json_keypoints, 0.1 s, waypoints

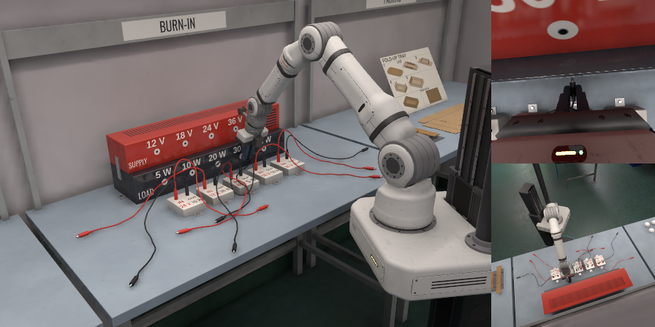R 404 -584 56, 20 -31 -93, -84 -55 0, 11. Base. Camera 547 1020 708, -8 -92 -39, -99 10 -4
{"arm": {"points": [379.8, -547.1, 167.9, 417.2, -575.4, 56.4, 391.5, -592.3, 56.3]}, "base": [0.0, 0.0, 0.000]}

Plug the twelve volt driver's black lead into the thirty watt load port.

{"arm": {"points": [384.4, -554.3, 167.8, 417.7, -585.5, 56.4, 400.7, -596.7, 56.3]}, "base": [1.3, 0.0, 0.000]}
